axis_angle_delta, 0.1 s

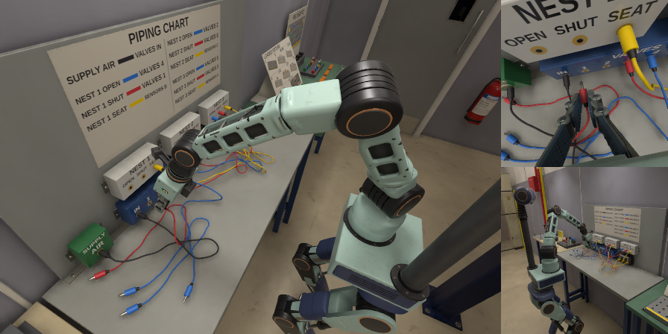R 602 229 91, 43 3 -90, 6 -100 -1, 13. Base. Camera 204 568 696, 27 -69 -67, -90 -43 8

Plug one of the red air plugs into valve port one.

position: 0.9 -0.9 -1.8; rotation: -0.12 0.02 -0.99 2.7; gripper: 0.0
base: 0.0 0.0 0.0
